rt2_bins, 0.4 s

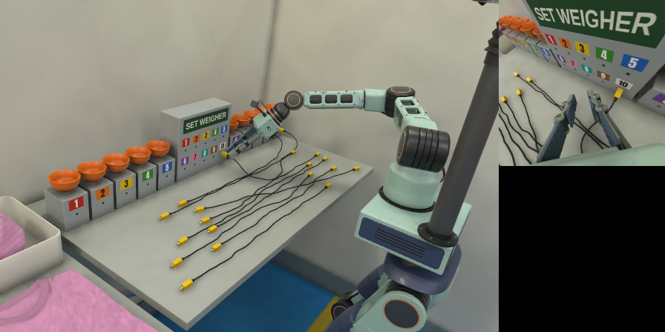R 655 -56 922, 49 51 -71, 71 -70 -1, 28. Camera -142 1078 1518, 49 -76 -42, -81 -58 11

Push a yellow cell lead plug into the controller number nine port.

0 122 200 124 129 127 174 203
